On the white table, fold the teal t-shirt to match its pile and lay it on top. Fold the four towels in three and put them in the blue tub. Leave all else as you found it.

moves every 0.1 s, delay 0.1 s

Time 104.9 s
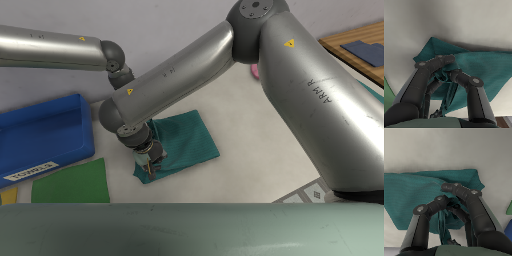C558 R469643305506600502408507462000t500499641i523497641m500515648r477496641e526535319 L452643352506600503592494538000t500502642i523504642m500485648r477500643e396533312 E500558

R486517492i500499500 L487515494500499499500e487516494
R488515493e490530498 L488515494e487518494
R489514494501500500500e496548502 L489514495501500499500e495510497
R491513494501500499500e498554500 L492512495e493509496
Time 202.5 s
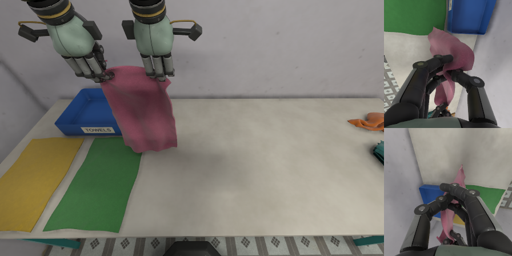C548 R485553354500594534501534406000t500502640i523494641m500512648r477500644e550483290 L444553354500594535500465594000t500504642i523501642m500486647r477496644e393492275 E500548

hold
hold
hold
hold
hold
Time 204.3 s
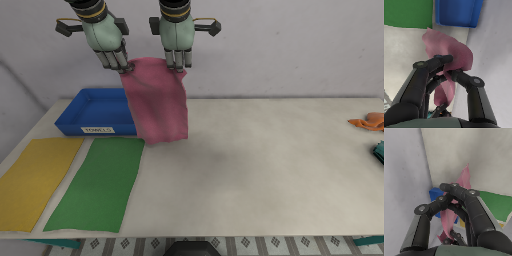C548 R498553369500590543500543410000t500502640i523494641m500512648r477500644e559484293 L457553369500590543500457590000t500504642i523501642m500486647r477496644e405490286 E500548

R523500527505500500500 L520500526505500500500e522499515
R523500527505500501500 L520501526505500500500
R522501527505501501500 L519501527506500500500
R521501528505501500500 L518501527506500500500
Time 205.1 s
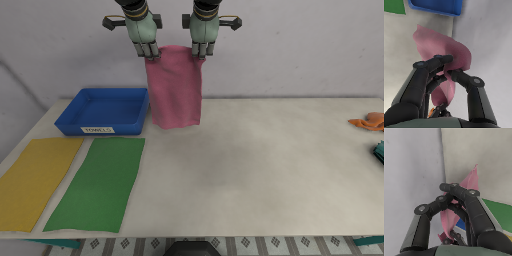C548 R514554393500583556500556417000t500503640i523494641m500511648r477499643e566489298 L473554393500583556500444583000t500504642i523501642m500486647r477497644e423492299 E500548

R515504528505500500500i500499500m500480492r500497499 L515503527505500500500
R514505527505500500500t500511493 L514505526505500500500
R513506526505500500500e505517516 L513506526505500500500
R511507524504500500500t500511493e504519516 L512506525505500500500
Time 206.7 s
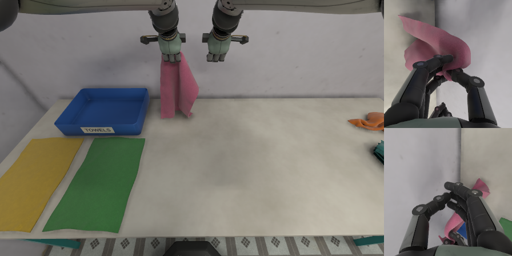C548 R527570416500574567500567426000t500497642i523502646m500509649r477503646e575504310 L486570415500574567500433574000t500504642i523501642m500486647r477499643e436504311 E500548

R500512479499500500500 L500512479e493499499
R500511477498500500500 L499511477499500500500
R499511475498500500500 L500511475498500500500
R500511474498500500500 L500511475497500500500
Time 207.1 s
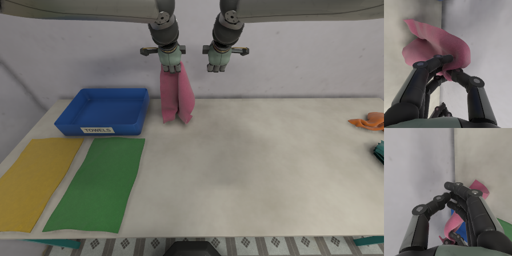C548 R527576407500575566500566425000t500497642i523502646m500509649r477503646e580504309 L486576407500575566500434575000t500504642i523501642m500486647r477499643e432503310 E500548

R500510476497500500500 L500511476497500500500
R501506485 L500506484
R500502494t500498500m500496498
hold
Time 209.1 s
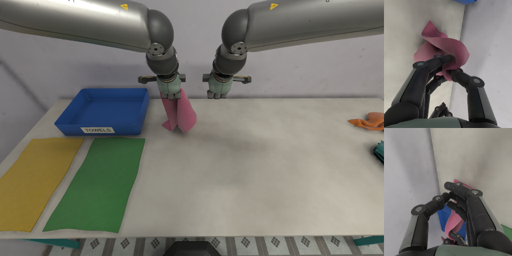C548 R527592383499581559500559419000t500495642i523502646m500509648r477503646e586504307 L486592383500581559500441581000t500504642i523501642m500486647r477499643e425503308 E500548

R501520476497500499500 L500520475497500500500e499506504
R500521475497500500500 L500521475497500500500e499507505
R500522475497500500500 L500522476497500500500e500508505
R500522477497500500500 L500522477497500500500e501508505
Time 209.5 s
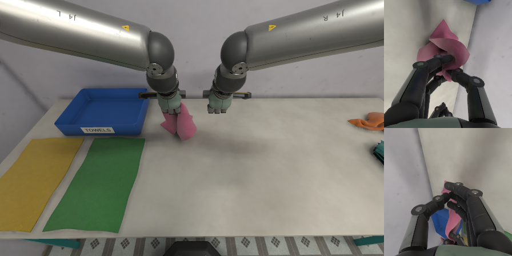C548 R527601372500583556500556417000t500495642i523502646m500509648r477503646e587506308 L486601372500583555500445583000t500504642i523501642m500486647r477499643e425506310 E500548

R500523476496500500500 L500522476497500500500
R500522476497500500500 L500521476497500500500
R500522476497500500500m500496498 L500522476497500500500
R500523476497500500500 L500523476497500500500
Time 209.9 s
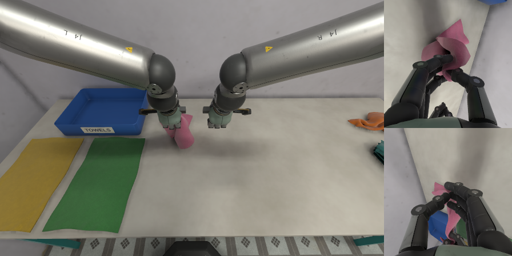C548 R527611362500586552500552414000t500495642i523502646m500509648r477503646e587510311 L486611362500586551500449586000t500504642i523501642m500486647r477499643e425509312 E500548

R500522477497500500500 L500522477497500500500
R500522477496500500500e494509507 L500522476496500500500r500505498
R500521477496500500500 L500521477496500500500
R500520477497500500500 L500520477496500500500
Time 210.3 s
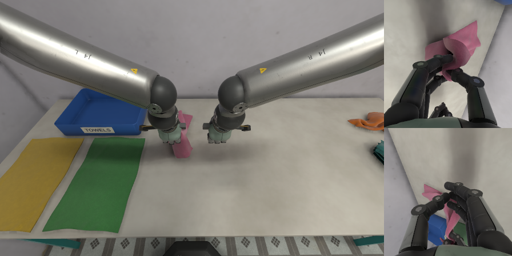C548 R527622353500588547500547412000t500495642i523502646m500509648r477503646e585514313 L486622352500588547500453588000t500504642i523501642m500486647r477499643e427514315 E500548

R500520477496500500500 L500520478497500500500e507510506
R500520477496500500500 L500520477497500500500e508510506
R500520478496500500500 L500520478496500500500m500519493e506512506
R500520478496500500500 L500520478496500500500
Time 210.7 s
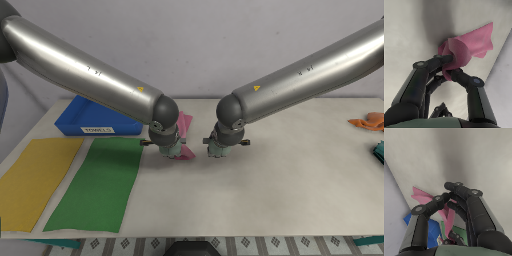C548 R527631343500591542500542409000t500495642i523502646m500509648r477503646e583519316 L486631343500591542500458591000t500504642i523501642m500486648r477499643e430518318 E500548

R500519479497500500500 L500518480497500500500
R500518480497500500500 L500518480496500500500
R500518481496500500500 L500518480496500500500
R500518481496500500500 L500518481497500500500
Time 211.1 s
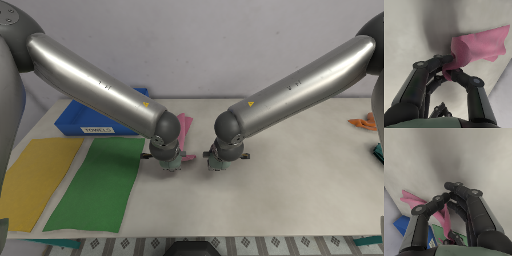C548 R527639334499593537500537407000t500495642i523502646m500509648r477503646e581525319 L486640334500593537500463593000t500504642i523501642m500486648r477499643e433524321 E500548

R500517481497500500500e492511505 L500517482497500500500
R500516482497500500500 L500516482496500500500
R500515483497500500500 L500516482496500500500t500482490
R499515483496500500500 L500515483497500499500
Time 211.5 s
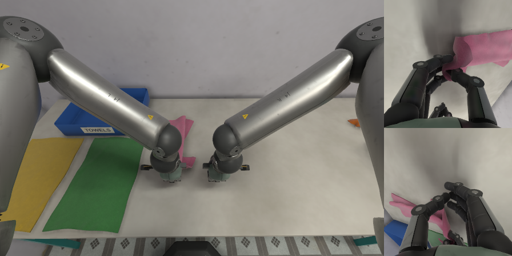C548 R527647327500595533500533405000t500495642i523502646m500509648r477503646e578530321 L486647327500595532500468595000t500504642i523501642m500486648r477499643e435530323 E500548

R500515484497500500500e502521505 L500514484497500499500
R500514486497500500500e506525504 L500513486497500500500t500482489
R500512486497500500500e504521503 L500513486497500500500i500504498r500505497
R500511487498500500500 L500511487498500500500
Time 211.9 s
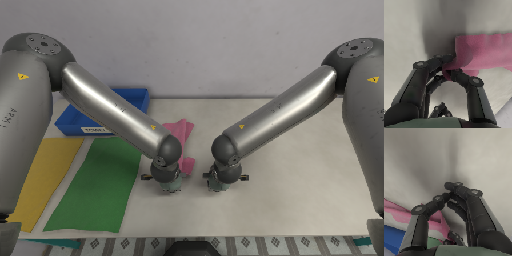C548 R527654320500596528500528404000t500495642i523502646m500509648r477503646e579538323 L486654320500596528500472596000t500503642i523501642m500486648r477499643e436535324 E500548

R500506492499500500500 L500506492
Lr500505498
hold
hold
Lm500520492
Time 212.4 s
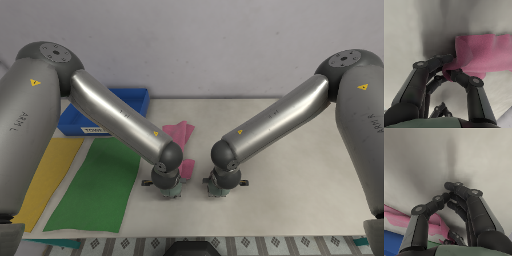C548 R527657318500597526500526403000t500495642i523502646m500509648r477503646e578540323 L486657318500596526500474596000t500503642i523501642m500486648r477500643e437537325 E500548

hold
R500500500
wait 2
Rm500497498
hold
Rt500499500m500497499 L499500499
R500497499499497499500t500497501i500502500m500499499r500502500 L497499499499500500500
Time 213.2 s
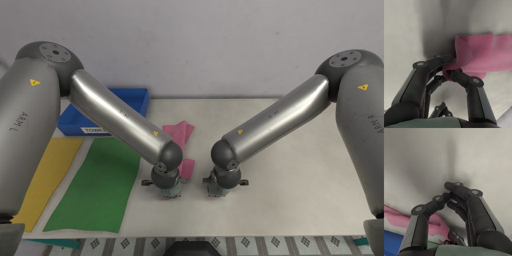C548 R527657318500597526500526403000t500495642i523502646m500509648r477503646e579541323 L486657318500596526500474596000t500503642i523501642m500486648r477500643e437537325 E500548

R500494499497495499500t500494502i500504501m500501500r500504501 L495499498
R501492500497495500500t500489502i500509501m500506500r500508501 L494498497499500500500e493496499
R501491501497494500500t500493502i500506501m500503500r500505501 L493498497498500500500
R501490501498494499500t500492501i500507501m500505500r500506501 L493498497
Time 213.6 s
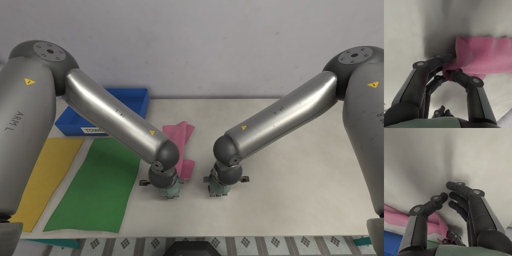C548 R527654318498598522508522403006t500488644i523508647m500512648r477509647e582538322 L483657317500597524500476597000t500503642i523501642m500486648r477500643e434537324 E500548

R502490501498494499500t500497500i500504500m500501499r500503500 L491498497498500500500e483505498
R502490501497494499500t500495500i500506500m500504499r500506500 L490498497498500500500e479508497
R501489502497495499500t500498500i500503499m500501499r500503499 L490498496498500500500e479507497
R501488502497495499500t500496501i500505500m500505500r500505500 L490497496498500500500
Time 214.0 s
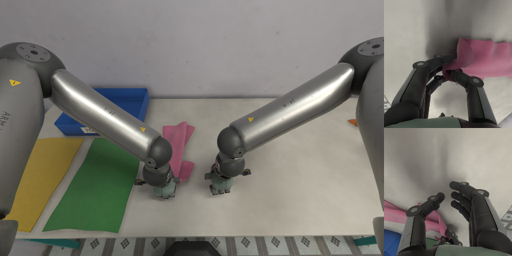C548 R528649319498598518517518403013t500483644i523514647m500515647r477514647e586533320 L479655316500598521500479598000t500503642i523501642m500486648r477500643e426538323 E500548

R502488503497494499500i500503500m500502500r500503500 L490497496498499500500
R502489504497494500500t500495500i500506500m500505500r500506500 L489498496498499500500e482502496
R502489505498494500500t500498500i500502500m500501499r500502500 L489498497498500500500e479505495
R501489505498494499500t500496500i500505500m500504500r500505500 L489498496497500500500e478506494
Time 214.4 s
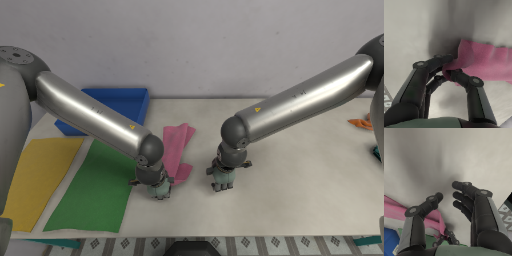C548 R529645321498599514526514404021t500480645i523518646m500518647r477518646e589530318 L474655315500598518499482598000t500503642i523501642m500486648r477500643e419539321 E500548

R501489505497495499500t500498500i500502500m500502500r500502500 L489498496497500500500e480506494
R501490506497495499500t500495500i500505500m500505500r500505500 L489497496498500500500e482503494
R501491507497494499500t500498500i500502500m500502500r500502500 L490497496498500500500
R501491507497494499500t500495500i500504500m500505500r500505500 L490498497498500500500
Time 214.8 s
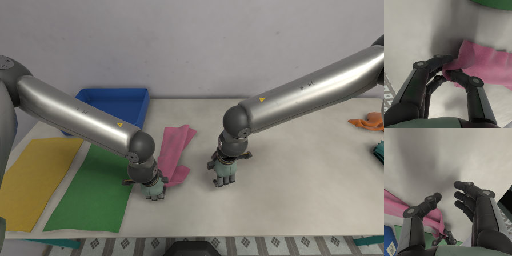C548 R529641324498600509534509406027t500477645i523522646m500522647r477522646e591526317 L470654314500599514500486599000t500503642i523501642m500485648r477499643e411540319 E500548

R501492507498495500500t500498500i500502500m500502500r500502500 L490498497498500500500e483504493
R501494507498495500500t500495500i500505500m500505500r500505500 L491498496498500500500e486505494
R501494508497494499500t500498500i500502500m500501500r500501500 L491498496498500500500
R500495508497494499500t500495500i500505500m500504500r500504500 L491498497498500500500
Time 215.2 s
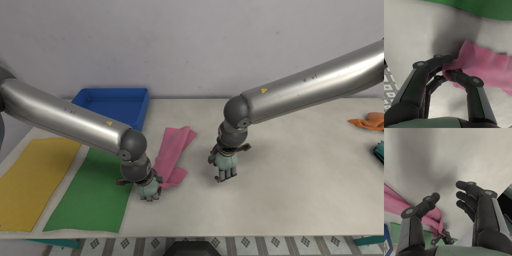C548 R530638327499600505542505409034t500473645i523526647m500525647r477526647e591525316 L465654313500599511500489599000t500503642i523501642m500485648r477499643e405541316 E500548

R500496507497494499500t500498500i500501500m500502500r500501500 L492498497
R500496505497494499500t500495500i500504500m500505500r500505500 L494498498499500500500
R500497504498495499500t500493500i500507500m500507500r500507500 L495498498
R500498502499497500500t500490500i500510500m500510500r500510500 L497499499499500501500
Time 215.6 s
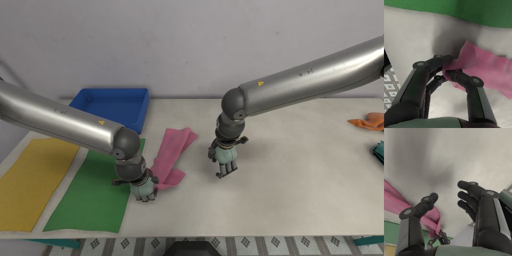C548 R530637330500600500549500413043t500469645i523529647m500530647r477529647e590524316 L462653312500600509500491600000t500503642i523501642m500485648r477499643e401541314 E500548

Rt500490500i500510500m500509500r500510500 L499499499
Rt500493500r500507500 L501499499500500500500
R501500499
hold
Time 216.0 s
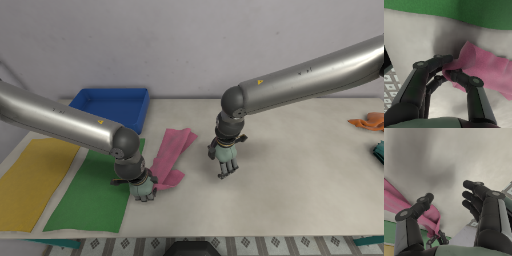C548 R530637331500600500550500414060t500460645i523539647m500538647r477539647e590524316 L462653312500600509500491600000t500503642i523501642m500485648r477499643e401541314 E500548

Rm500501500
R501498500500501501500 L501496500
R502495500499502504500 L501490502501500500500
R504493500498503507500 L502485503
R505492500498504507500 L503483503501500500500
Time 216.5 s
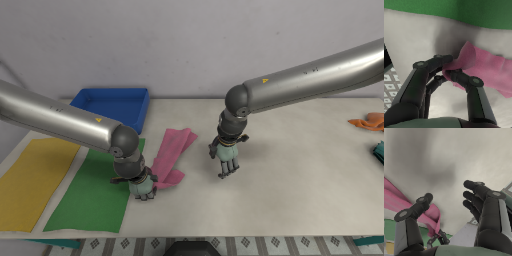C548 R531635331494600499548502412061t500460645i523539647m500539647r477539647e596524314 L463649313500600510500490600000t500503642i523501642m500485648r477499643e401538313 E500548

R505492501498504507500 L503481505502500500500
R504491502499503507500 L502480506
R504491502499503507500 L502478506501500500500
R504490502498504507500 L503477506501500500500
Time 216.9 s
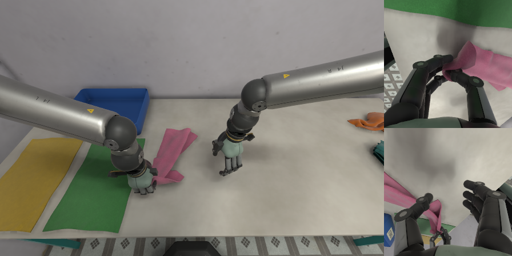C548 R532632332484599497543504410061t500460645i523539647m500539647r477539647e605525310 L463641316500599512500488599000t500503642i523501642m500485648r477500643e400532311 E500548

R504489502498504507500e517500489 L503476507e502481495
R504489502498503507500 L504474508502500500500
R505489502498503507500 L504473509
R504488503498504507500 L503473509
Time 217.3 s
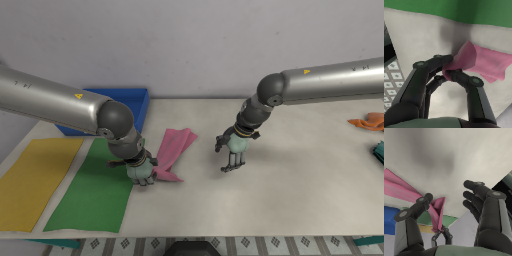C548 R534627333473596495537506407061t500460645i523539647m500539647r477539647e613526304 L465630319500599514500486599000t500503642i523501642m500485648r477500643e400524309 E500548

R503487504498504506500 L504472510501500500500
R503488504498503506500 L504472510502500501500
R503488505498503507500 L504472510
R502487505498504507500 L504471511501500500500
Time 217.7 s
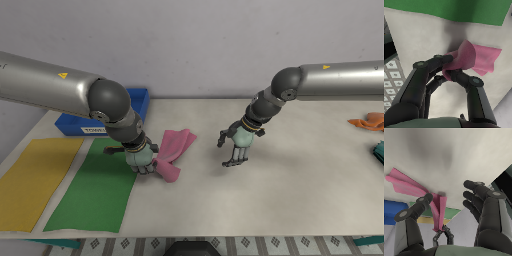C548 R535622335463593494532506405061t500460645i523539647m500539647r477539647e619527299 L467618324500599516500484599000t500503642i523501642m500485648r477500643e400517306 E500548

R501487505498504507500 L504470512e501483491
R501487505498503507500 L504471512502500500500e503483491
R501488506499503507500 L505471512e504485493
R500488506499504507500 L505470512501500500500e505484493
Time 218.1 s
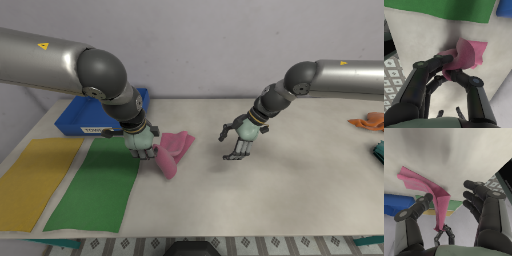C548 R535616338453588494526507404061t500460645i523539647m500539647r477539647e624529295 L469605330500598517500483598000t500503642i523501642m500485648r477500643e401510302 E500548

R500488506498504507500 L505471513501499500500e508478490
R499488507498503507500 L505471513502499500500e509478489
R499489507498503507500 L505472513502500500500e507484491
R498489507498503506500 L504473513e507488494
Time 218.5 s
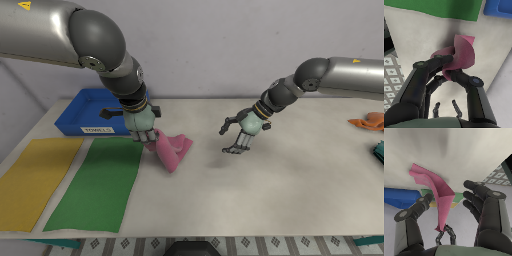C548 R535611342444583494520506402061t500460645i523539647m500539647r477539647e627531293 L471592336500598520500480598000t500503642i523501642m500485648r477500643e404501297 E500548

R498490507498504507500 L504473513501500500500
R497490507498504507500 L504473513502500500500e510484492
R497490506498504507500 L505475512502500500500e513481490
R497490507499503507500 L505475512502500500500e512485492
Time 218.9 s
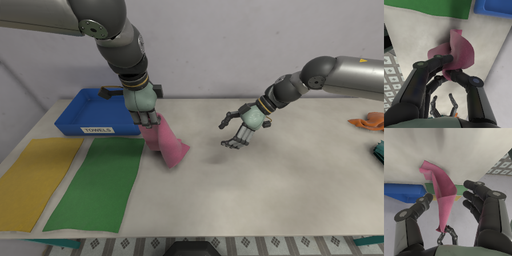C548 R534607345435576495514505401061t500460645i523539647m500539647r477539647e629534291 L473581342500598521500479598000t500503642i523501642m500485648r477500643e408494293 E500548

R497492506499503507500 L505476511e510491496
R496492506498504507500 L504477512501500500500e510493498
R496493506498504507500 L503479512502500500500e510493499
R497494506498503507500 L503481511502500500500e509493499
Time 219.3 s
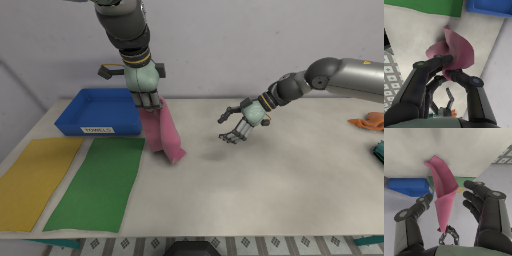C548 R532604348428569496508503400061t500460645i523539647m500539647r477539647e631537290 L475571348500597523500477597000t500503642i523501642m500485648r477500643e412490291 E500548

R497493505499503507500 L503481510502500500500
R497494504498504507500 L503483509
R497495504498504507500 L503484508502500500500
R497496504498504507500 L502486508e509494497
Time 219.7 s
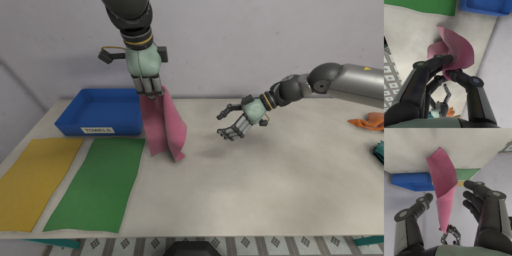C548 R531602351421561498503501400061t500460645i523539647m500539647r477539647e632540288 L477564353500597525500475597000t500503642i523501642m500485648r477500643e416488291 E500548

R498496502499503505500 L501490505e509494496
L500495501e505497498
R498498499
hold
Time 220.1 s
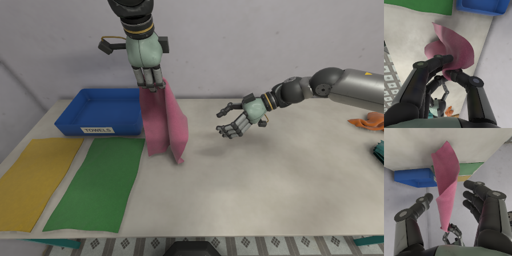C548 R530601352418557500500500400061t500460645i523539647m500539647r477539647e633542287 L477562354500597526500474597000t500503642i523501642m500485648r477500643e418486289 E500548

hold
hold
hold
L499499498
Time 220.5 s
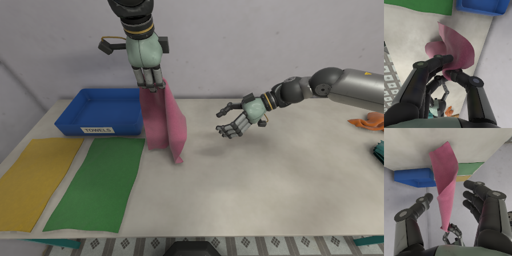C548 R530601352418557500500500400061t500460645i523539647m500539647r477539647e633542287 L477562354500597526500474597000t500503642i523501642m500485648r477500643e418486289 E500548

L498499498
hold
hold
hold
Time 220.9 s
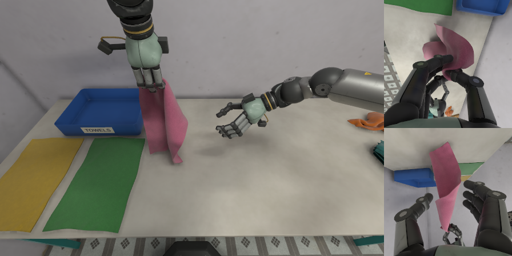C548 R530601352418557500500500400061t500460645i523539647m500539647r477539647e633542288 L477562354500597526500474597000t500503642i523501642m500485648r477500643e418486289 E500548

hold
hold
hold
hold
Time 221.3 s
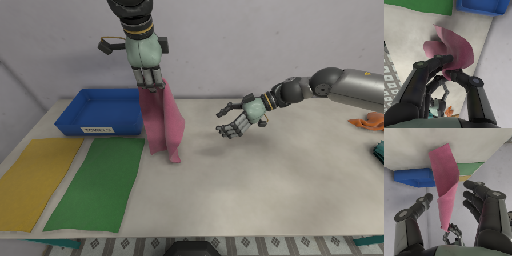C548 R530601352418557500500500400061t500460645i523539647m500539647r477539647e633542287 L477562354500597526500474597000t500503642i523501642m500485648r477500643e418486289 E500548

hold
hold
hold
hold
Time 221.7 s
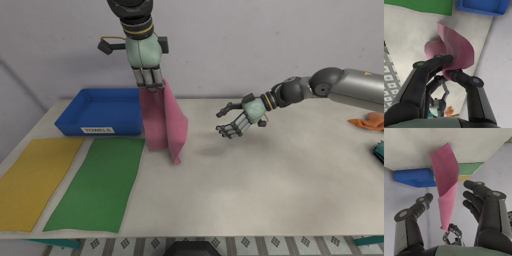C548 R530601352418557500500500400061t500460645i523539647m500539647r477539647e633542287 L477562354500597526500474597000t500503642i523501642m500485648r477500643e418486289 E500548

hold
hold
hold
hold
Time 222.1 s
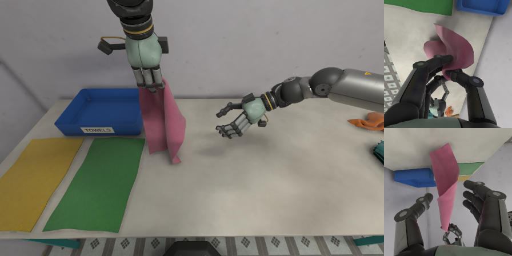C548 R530601352418557500500500400061t500460645i523539647m500539647r477539647e633542287 L477562354500597526500474597000t500503642i523501642m500485648r477500643e418486289 E500548

hold
hold
hold
hold
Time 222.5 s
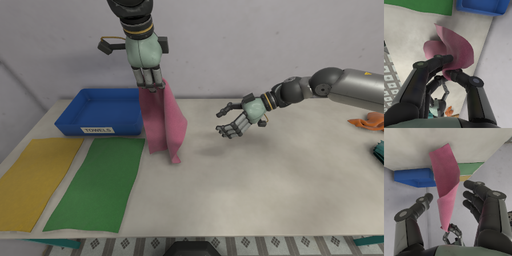C548 R530601352418557500500500400061t500460645i523539647m500539647r477539647e633542287 L477562354500597526500474597000t500503642i523501642m500485648r477500643e418486289 E500548

hold
hold
hold
hold
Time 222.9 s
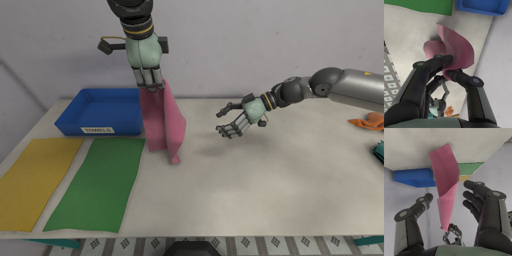C548 R530601352418557500500500400061t500460645i523539647m500539647r477539647e633542287 L477562354500597526500474597000t500503642i523501642m500485648r477500643e418486289 E500548

hold
hold
hold
hold
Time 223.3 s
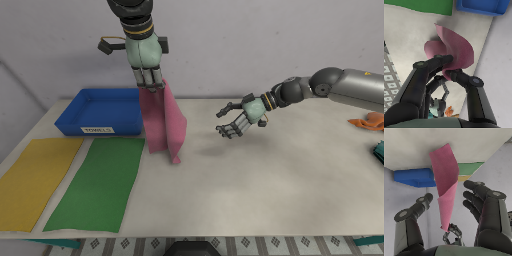C548 R530601352418557500500500400061t500460645i523539647m500539647r477539647e633542287 L477562354500597526500474597000t500503642i523501642m500485648r477500643e418486289 E500548

hold
hold
hold
hold
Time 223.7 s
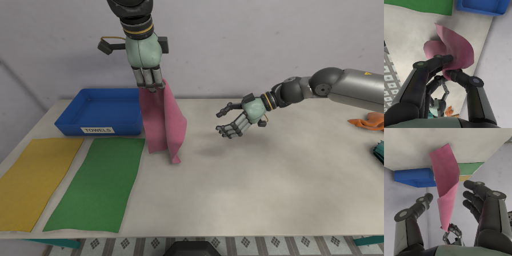C548 R530601352418557500500500400061t500460645i523539647m500539647r477539647e633542287 L477562354500597526500474597000t500503642i523501642m500485648r477500643e418486289 E500548

hold
hold
hold
hold
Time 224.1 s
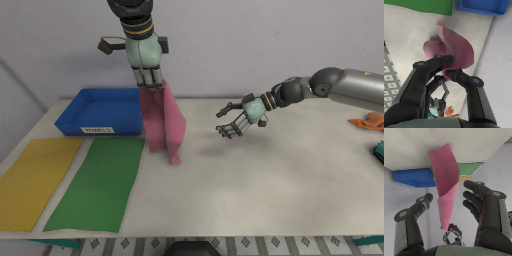C548 R530601352418557500500500400061t500460645i523539647m500539647r477539647e633542287 L477562354500597526500474597000t500503642i523501642m500485648r477500643e418486289 E500548

hold
hold
hold
hold
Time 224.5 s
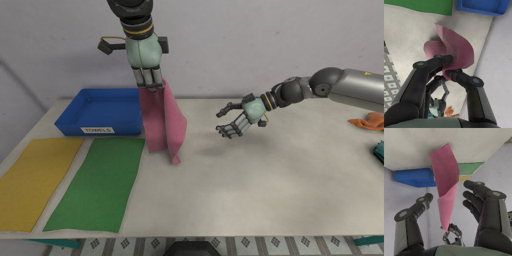C548 R530601352418557500500500400061t500460645i523539647m500539647r477539647e633542287 L477562354500597526500474597000t500503642i523501642m500485648r477500643e418486289 E500548

hold
hold
hold
hold
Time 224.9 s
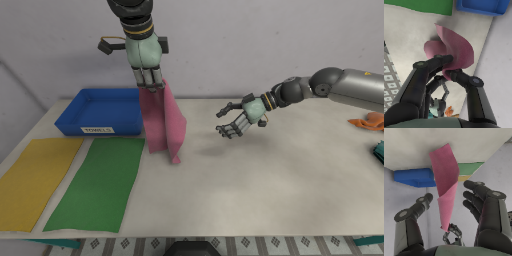C548 R530601352418557500500500400061t500460645i523539647m500539647r477539647e633542287 L477562354500597526500474597000t500503642i523501642m500485648r477500643e418486289 E500548

hold
hold
hold
hold
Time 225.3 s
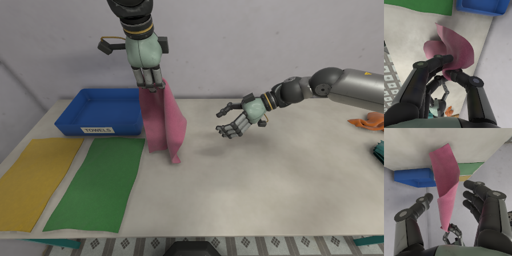C548 R530601352418557500500500400061t500460645i523539647m500539647r477539647e633542287 L477562354500597526500474597000t500503642i523501642m500485648r477500643e418486289 E500548

hold
hold
hold
hold
